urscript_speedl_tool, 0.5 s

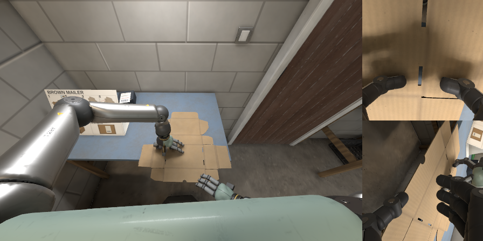R 106 652 116, -67 55 50, -45 -83 32, 40, tips 0 -30 145, 23 28 147, 0 28 147, -23 28 147. L -94 704 327, -3 100 -1, -100 -3 3, 42, tips 0 32 129, 23 -103 129, 0 -28 129, -23 -103 128. Base. Head -3 52. Camera 707, 0 79 62, 100 0 0

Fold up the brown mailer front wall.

speedl(in_tool([-0.020, -0.033, 0.087, 0.00, 0.00, 0.00]), a=5) # right
rq_move(175) # right
set_thumb([0.000, 0.000, 0.000]) # right
set_index([0.000, 0.000, 0.000]) # right
set_middle([0.000, 0.000, 0.000]) # right
set_ring([0.000, 0.000, 0.000]) # right
speedl(in_tool([0.000, 0.000, 0.012, 0.00, 0.00, 0.00]), a=5) # left
rq_move(146) # left
set_thumb([0.000, 0.000, 0.000]) # left
set_index([0.000, -0.002, -0.002]) # left
set_middle([0.000, -0.005, 0.000]) # left
set_ring([0.000, 0.001, 0.003]) # left
set_base([0.000, 0.000, 0.000])
set_head([0.00, 0.00])
